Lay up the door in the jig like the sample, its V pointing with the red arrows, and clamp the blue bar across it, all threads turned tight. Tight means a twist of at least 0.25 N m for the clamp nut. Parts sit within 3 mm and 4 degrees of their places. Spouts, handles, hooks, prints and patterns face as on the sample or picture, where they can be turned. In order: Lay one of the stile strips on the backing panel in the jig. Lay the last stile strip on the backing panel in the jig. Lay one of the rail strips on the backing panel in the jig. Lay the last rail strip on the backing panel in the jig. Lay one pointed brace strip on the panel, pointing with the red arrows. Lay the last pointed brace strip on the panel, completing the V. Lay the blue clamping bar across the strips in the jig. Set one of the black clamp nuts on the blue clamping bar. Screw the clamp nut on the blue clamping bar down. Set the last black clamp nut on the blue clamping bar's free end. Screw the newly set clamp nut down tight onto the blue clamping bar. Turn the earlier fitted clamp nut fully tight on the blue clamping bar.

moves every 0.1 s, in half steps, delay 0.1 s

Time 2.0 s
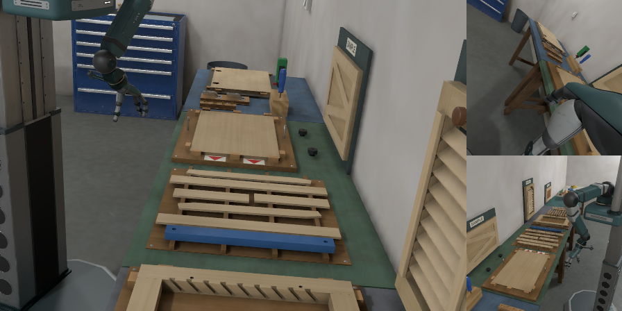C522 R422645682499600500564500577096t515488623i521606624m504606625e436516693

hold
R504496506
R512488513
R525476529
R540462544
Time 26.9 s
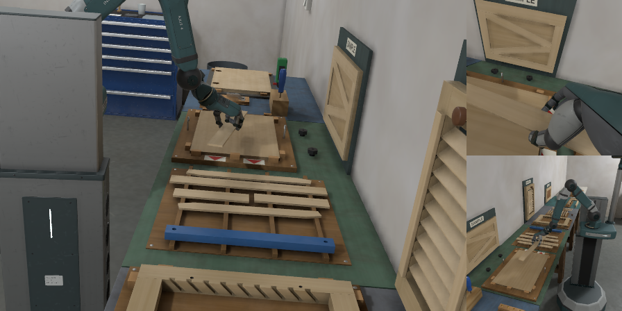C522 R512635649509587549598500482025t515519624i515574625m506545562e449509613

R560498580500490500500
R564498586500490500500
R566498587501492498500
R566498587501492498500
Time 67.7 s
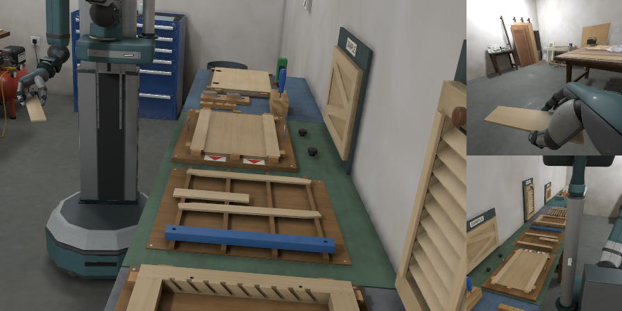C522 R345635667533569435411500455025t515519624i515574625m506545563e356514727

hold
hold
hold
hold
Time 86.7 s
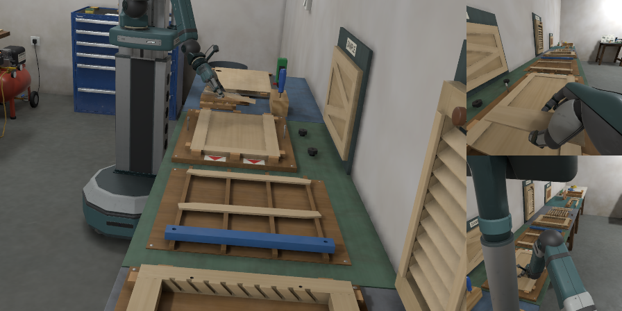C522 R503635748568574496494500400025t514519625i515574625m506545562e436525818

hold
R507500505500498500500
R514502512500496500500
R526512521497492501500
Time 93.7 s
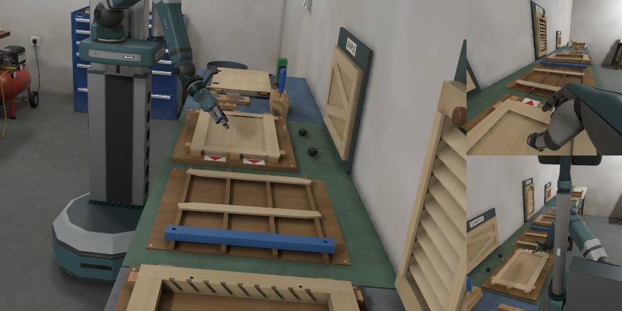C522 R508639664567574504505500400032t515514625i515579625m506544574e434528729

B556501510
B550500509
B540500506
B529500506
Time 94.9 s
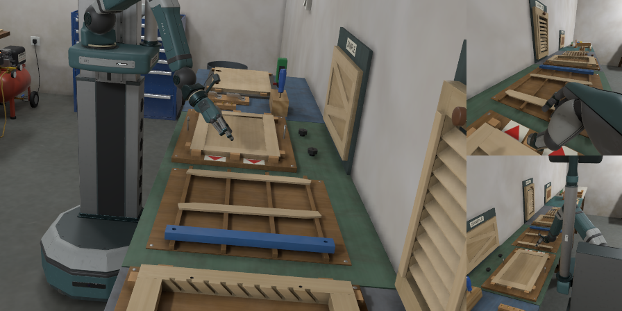C522 R512638639567574506509500400032t515514625i515579625m506544574e435528698

R518500455501504498500t500502500i500498500m500500501
R525500437500506496500t500506499i500494499m500500499
R533500423500506496500t500499500i500501500m500500501
R536502415499508497500
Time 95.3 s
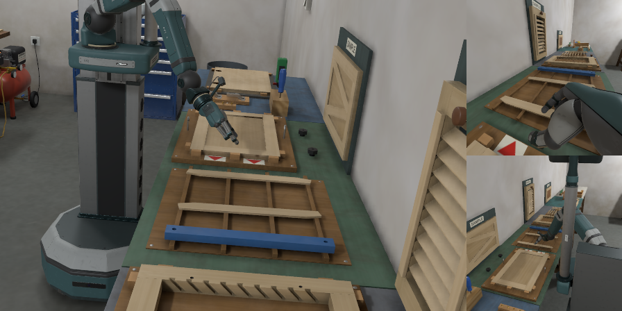C522 R517639629569572504505500400024t515519624i515574625m506544574e436533695

R535508413499508497500
R531520418500506496500
R523542438499506497500
R511558461
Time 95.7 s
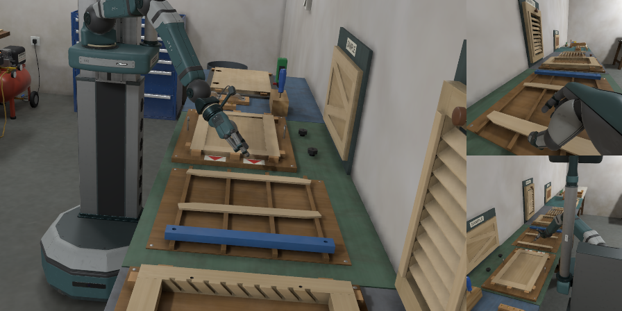C522 R525642611570571501501500400027t515517624i515576625m506544574e438547689

R503550482
R498532495
R498514499
R498506499
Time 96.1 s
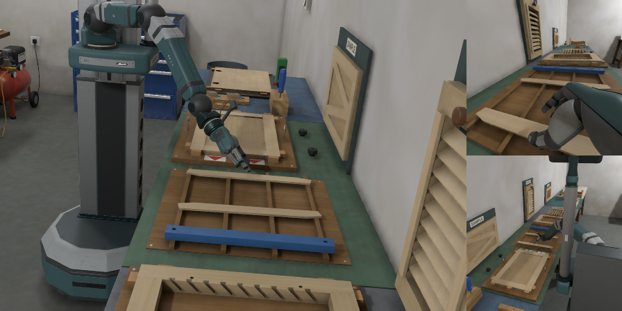C522 R526651608570571500500500400027t515517624i515576625m506544574e440560686

hold
hold
R500508500501502498500
R500518500
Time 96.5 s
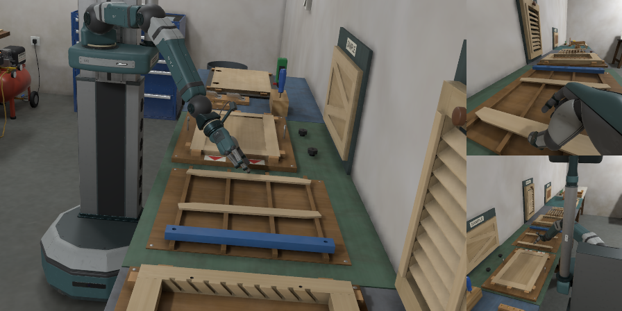C522 R526652608571571500500500400027t515517624i515576625m506544574e440560686

R500530500
R499536502499500497500
R500528500
R498522499500500500500
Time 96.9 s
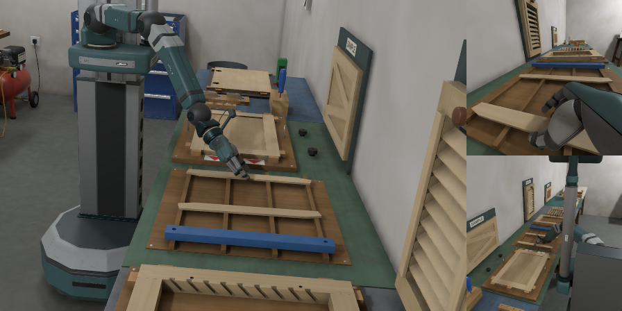C522 R526658608572570500499500400027t515517624i515576625m506544574e440566685

hold
hold
Rt500506500i500494500
R499500502t500502500i500499500
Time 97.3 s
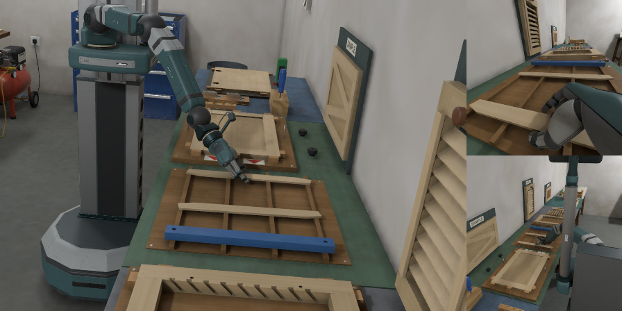C522 R526660607572570500499500400027t515517624i515576625m506544574e440568685

Rt500506499i500495499m500500499
Rt500504500i500495500m499500500
Ri500496500m499500500
Rt500498500i500501500
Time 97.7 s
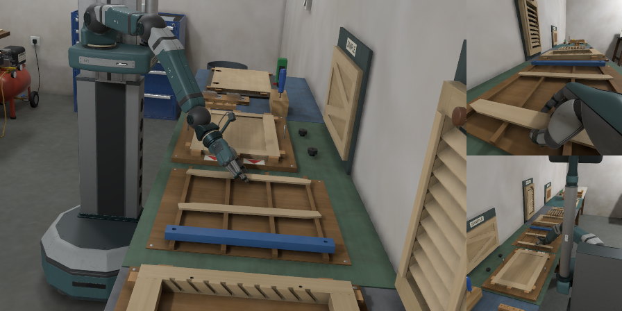C522 R526660608572570500499500400020t515523624i515571625m506544574e440568685

Rt500503499i500497499m501500499
Rt501508498i501493498m501500497
Rt501510498i501490498
Rm500500497
Rt501510498i501490498m500500497
Rm500500497
Rm500500497
R500496500m500500497
R500486500
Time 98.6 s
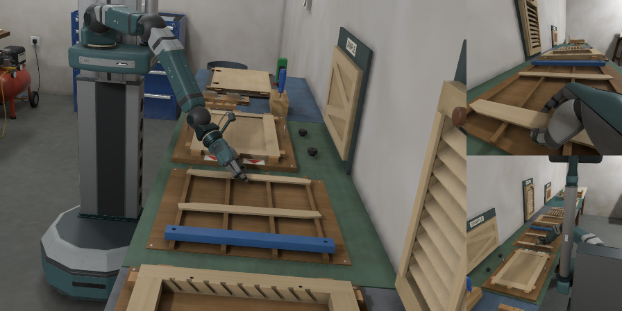C522 R526660608572570500499500400018t515524624i516570625m506544568e440568685

R498472499m500500497
R498448499
R500426500
R500416500m500501498
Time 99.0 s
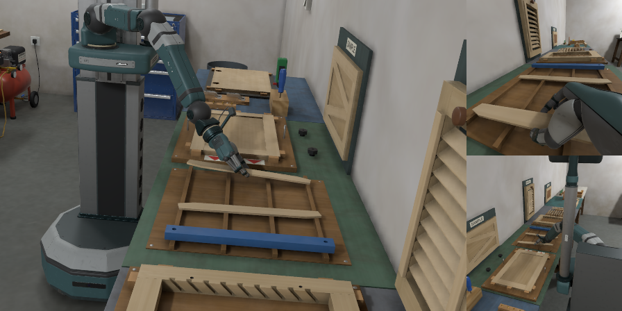C522 R526654607572570499499500400018t515524624i516570625m507544565e440562686

R500418500
R500436500
R499458502
R500478500
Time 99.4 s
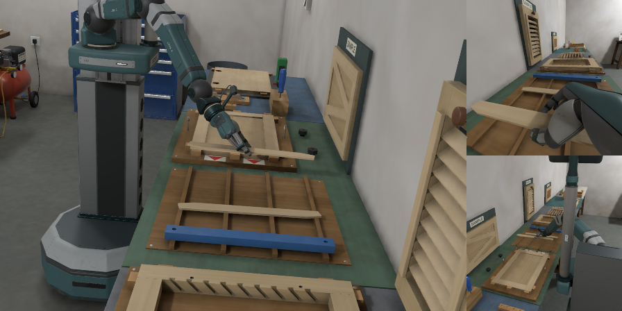C522 R525637607572570499499500400018t515524624i516570625m506545563e438549687

hold
hold
hold
R498500514
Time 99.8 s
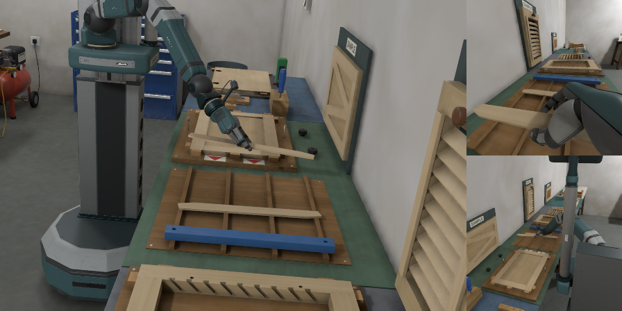C522 R525635607572570499499500400018t515524624i516570625m506545563e438547688

R494500532500498500500
R488498558500496500500
R484498582500494500500
R483498597500492500500
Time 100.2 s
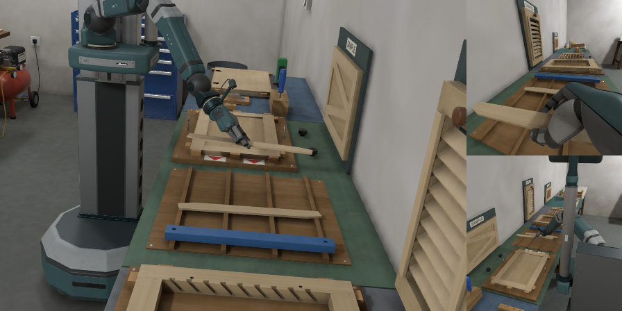C522 R524635614572570501501500400018t515524624i516570625m506545563e438542690

R482500603500490500500
R482500605500490500500
R481500607502490501500
R483498607502488501500
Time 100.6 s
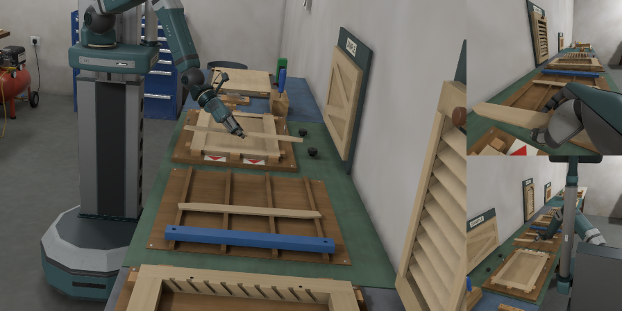C522 R519635636572569505507500400018t515524624i516570625m506545563e437531697

R483498607500488500500
R483500607500486500500
R483500607500486500500
R483500607502486501500
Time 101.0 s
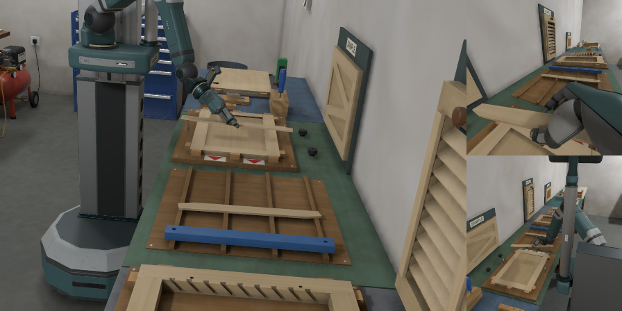C522 R515634658571570511516500401018t515524624i516570625m506545563e437523706

R483500607502486501500
R483500607500484500500
R484498608500482500500
R484500608500482500500
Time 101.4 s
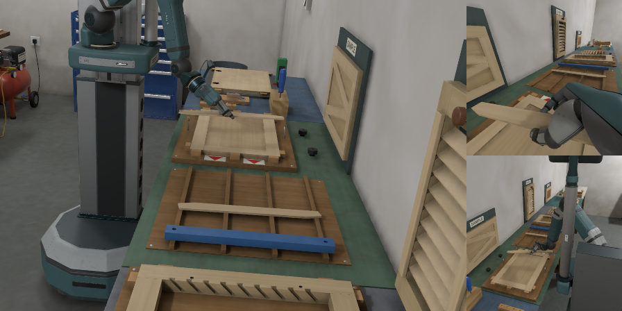C522 R510634681569570519527500404018t515524624i516570625m506545563e438517714

R483500607502482501500
R483500607502482501500
R483498607500480500500
R483500607500478500500
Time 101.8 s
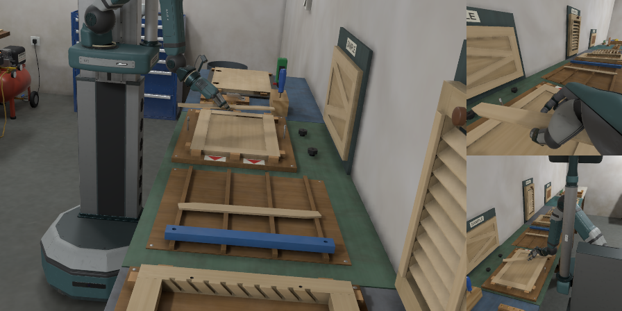C522 R506634704566570528539500408018t515524624i516570625m506545563e439514723

R483500605500478500500
R483498601503478499500
R484498593503480499500
R489500571500484500500
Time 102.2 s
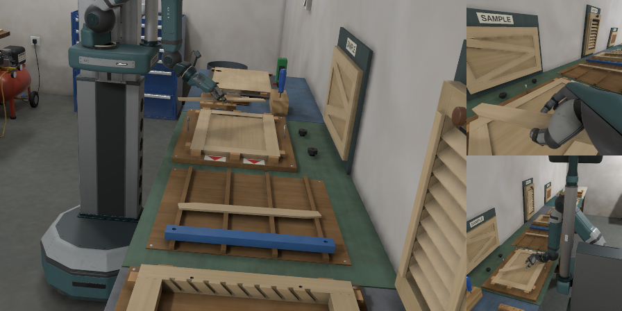C522 R501634726561570538553500415018t515524624i516570625m506545563e441512732

R495500545500490500500
R497500523
hold
R500500504500500500500
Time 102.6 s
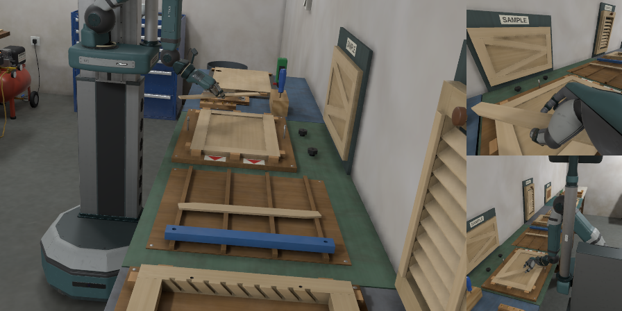C522 R499634737557570543560500420018t515524624i516570625m506545563e442512737

hold
R500500500500500500500
hold
B504500495
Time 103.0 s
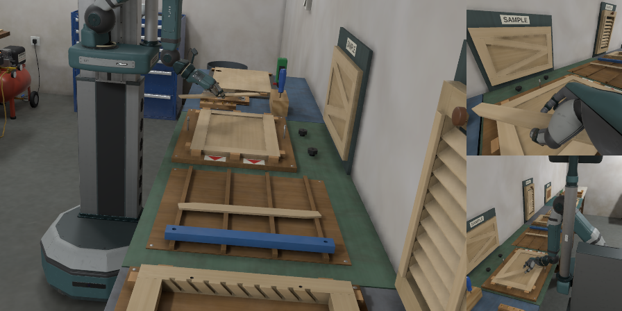C522 R499634737557570543560500420018t515524624i516570625m506545563e442512738

B515500482
B531499463
R499500493 B544498448
R499500493 B550497442
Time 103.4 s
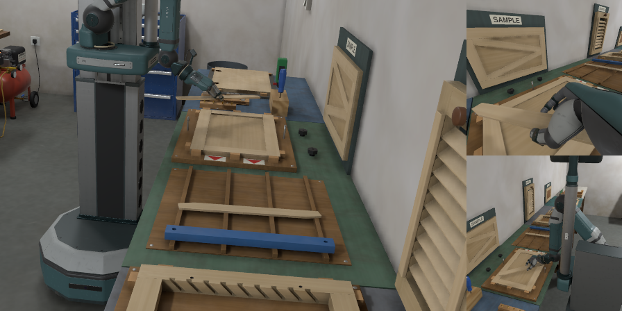C522 R498634725560570539555500417018t515524624i516570625m506545563e440512728

R498498499 B549498444
B542498453
B529499466
B513500485
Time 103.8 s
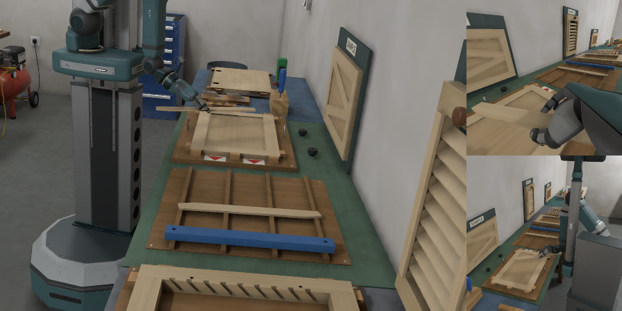C522 R487634684566570529541500409018t515524624i516570625m506545563e431512698

R501500507 B504500501
B506500510
B513500518
B520500525
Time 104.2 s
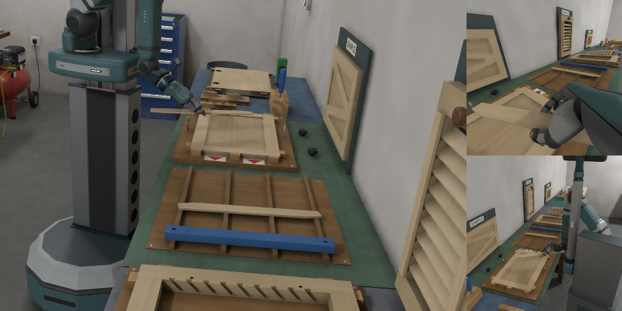C522 R485634680566570528539500408018t515524624i516570625m506545563e429512693

R500498500 B526501533
B531501541
R500500500 B536501547
B541502552
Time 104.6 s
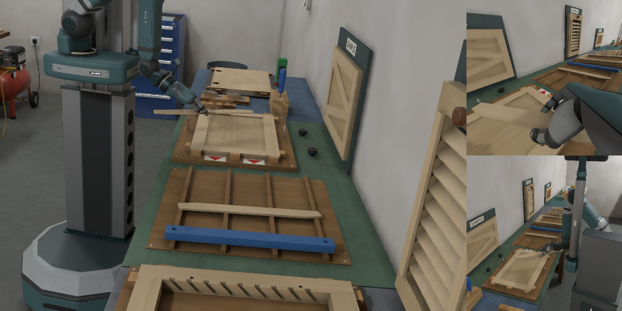C522 R487634679563570534548500412018t515524624i516570625m506545563e430512688

B546502559
B549503563
R500500500 B553503569
B557504573
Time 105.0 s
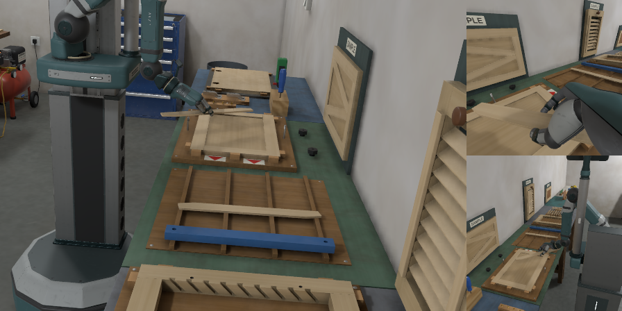C522 R491634680556570545562500422018t515524624i516570625m506545563e433512678

B559504576
R499500502 B561505579
B563505580
B565505581
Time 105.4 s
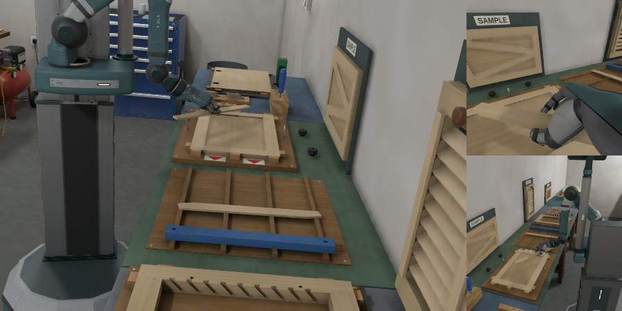C522 R496634682544570557579500439018t515524624i516570625m506545563e440512667

R503500499500500500500 B565505581
B565505583
R499500502 B564505581
B563505580
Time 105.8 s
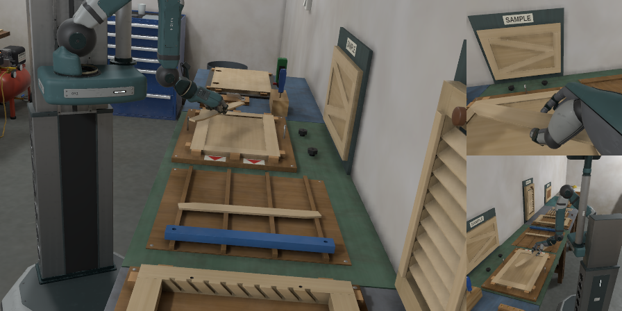C522 R501634685528570566592500460018t515524624i516570625m506545563e450512657

B561505578
B559505575
B556505570
B553504566
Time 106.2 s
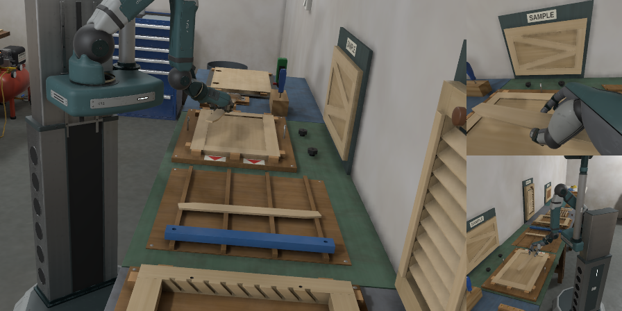C522 R504634690511570571599500484018t515524624i516570625m506545563e462512650

B550504560
B546503556
B541503550
R500498500 B536503545
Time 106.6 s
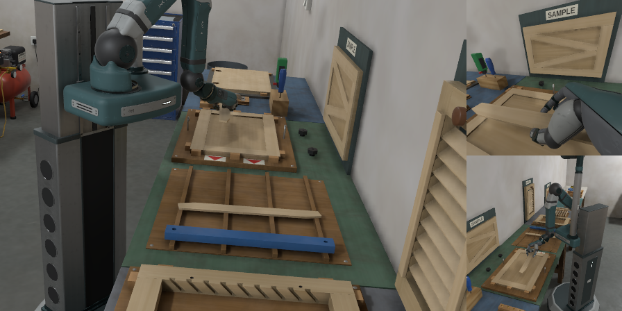C522 R506634693497570572600500503018t515524624i516570625m506545563e473512646

B531502539
B525502530
R500500500 B520502522
R500500500 B514501515
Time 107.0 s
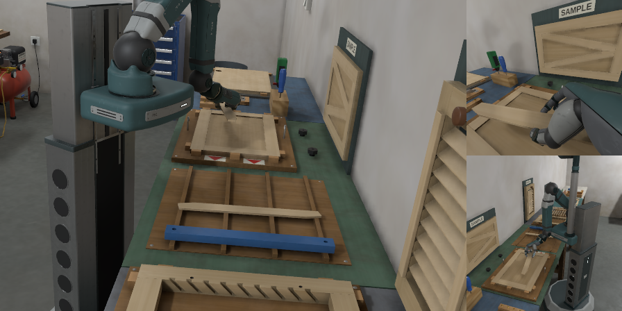C522 R507634696488570571599500516018t515524624i516570625m506545563e480512645

R501500498 B508501508
hold
hold
hold
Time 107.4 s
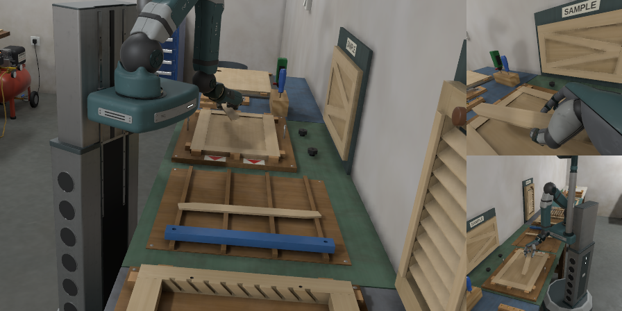C522 R508634696487570570598500519018t515524624i516570625m506545563e482512644

hold
hold
hold
hold
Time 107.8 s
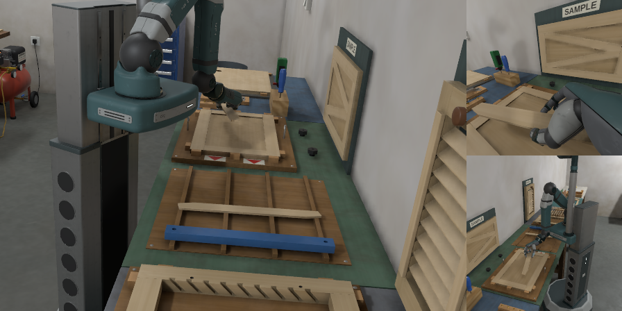C522 R508634696486570570598500519018t515524624i516570625m506545563e482512644

hold
R494506509 B500500500
R489518517501498503500
R490542515501498503500t500510498
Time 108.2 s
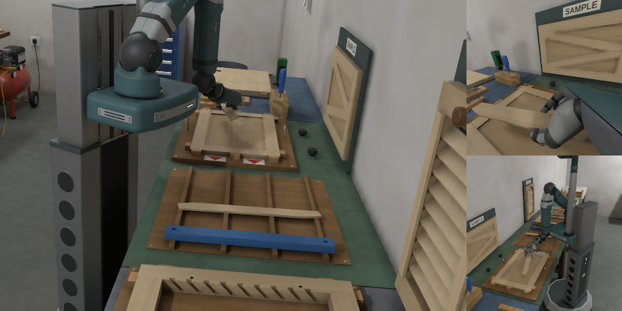C522 R507634697486570570598500520018t515524624i516570625m506545563e482513645

R494560509
R499554504
R500538500
R499518497500500500500
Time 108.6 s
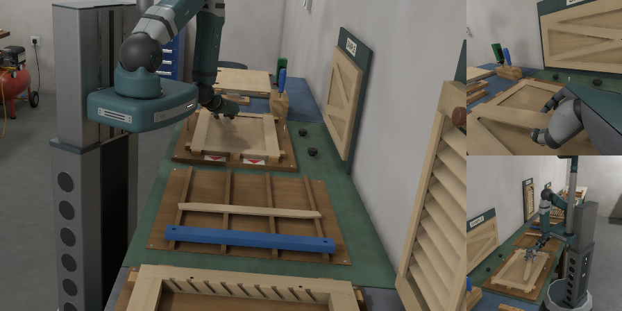C522 R506645699484569571598501521018t514524624i516570625m506545563e486523653

hold
hold
R500500500
hold
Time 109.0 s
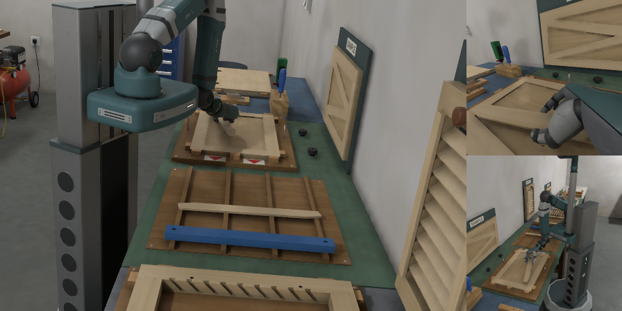C522 R506647699484569571598501521018t514524624i516570625m506545563e487525654

R500504500
R500512500501502503500
R500522500
R500530500501502503500
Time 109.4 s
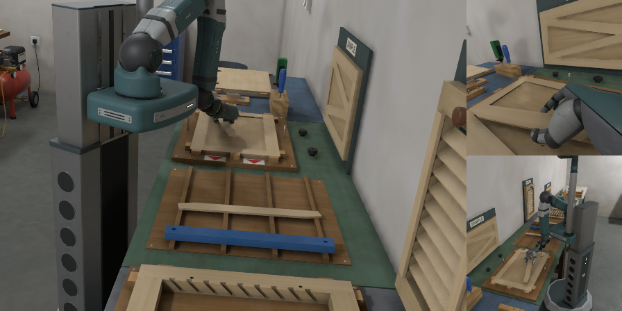C522 R506649699484569571598502520018t514524624i516570625m506545563e487526655

R499528502
R499522504
R499512504501500503500
R500504506
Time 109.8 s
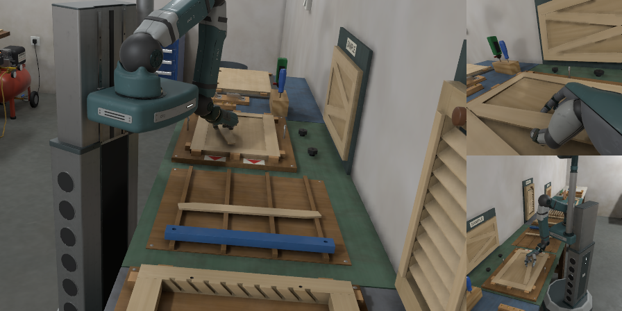C522 R506655700483568571598503520018t514524624i516570625m506545563e489532658

hold
R501500503
hold
R500500500
